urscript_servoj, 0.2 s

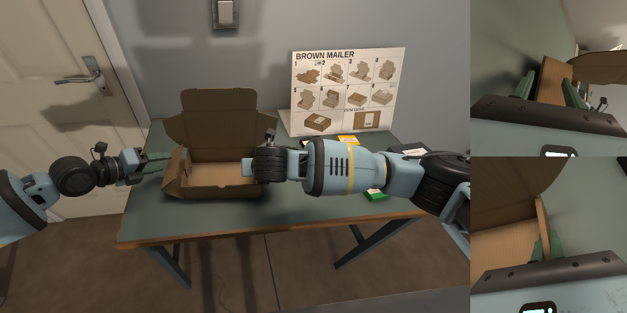R joints 95 32 -88 107 33 -81 84, 567 -121 31, 60 -5 -80, -8 -100 0, 9. L joints 83 55 -74 103 78 -23 56, 586 165 75, 55 -68 -49, -4 -61 79, 55. Torso joints 417. Base. Head -6 47. Camera 185 -8 505, 68 -7 -73, -11 -99 0
servoj([1.6551, 0.5508, -1.5435, 1.8696, 0.5811, -1.4219, 1.4737]) # right
rq_move(234) # right
servoj([1.4435, 0.9604, -1.2866, 1.8056, 1.3670, -0.4049, 0.9706]) # left
rq_move(128) # left
set_torso([0.417])
set_base([0.000, 0.000, 0.0000])
set_head([-0.1082, 0.8197])

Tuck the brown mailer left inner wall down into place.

servoj([1.6405, 0.5479, -1.5549, 1.8517, 0.5694, -1.4034, 1.4767]) # right
rq_move(255) # right
servoj([1.4282, 0.9196, -1.2837, 1.7882, 1.3631, -0.3891, 0.9836]) # left
rq_move(146) # left
set_base([0.000, 0.000, -0.0004])
